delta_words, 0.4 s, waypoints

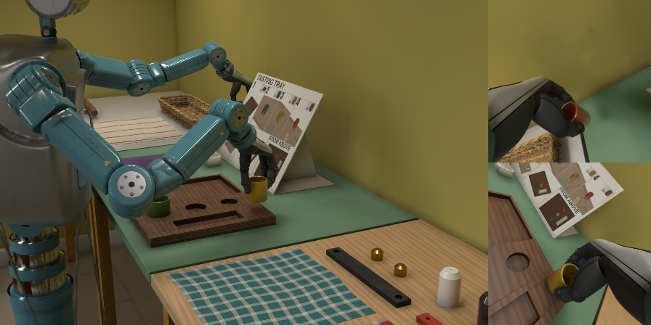R 23 513 1471, 1 100 -1, 69 -1 73, 43, tips 15 13 124, 22 70 125, 4 71 126. L -15 479 2216, 0 100 0, -78 0 -62, 34, tips 15 -18 125, 22 -68 125, 4 -67 126. Base. Camera 1400, -1 30 96, 100 2 0

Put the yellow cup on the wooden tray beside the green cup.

R left 114 down 2 away 16 ccw 18 tipleft 1 close 15t501519497i499488497m501492498 L right 0 close 15t501480496i499511497m500507498 B500500500
